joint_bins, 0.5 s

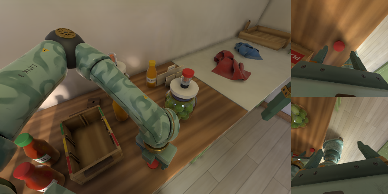R joints 142 51 -116 116 -96 105 -154, 425 -234 278, 0 0 -100, 0 -100 0, 110. L joints 105 19 -113 128 104 -83 117, 321 53 56, 0 0 -100, -29 -96 0, 70. Torso joints 275. Base. Head 20 46. Camera 168 28 511, 65 24 -72, 34 -94 0

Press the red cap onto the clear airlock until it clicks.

128 128 128 128 128 128 128 255 117 127 122 122 113 131 127 163 128 128 128 128 128 128
